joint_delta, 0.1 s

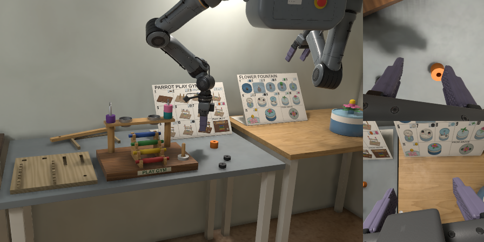R joints -6 -8 6 139 22 -107 -48, 409 -257 435, 47 17 -87, 34 -94 0, 94. L joints 44 44 -94 96 -53 -35 22, 315 226 119, 0 0 -100, 94 -33 0, 64. Torso joints 739. Base. Camera -1279 653 615, 94 -19 -28, -19 -98 3

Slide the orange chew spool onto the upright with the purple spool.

R500499501500501500498500 L488419501409516503486500 B500500500
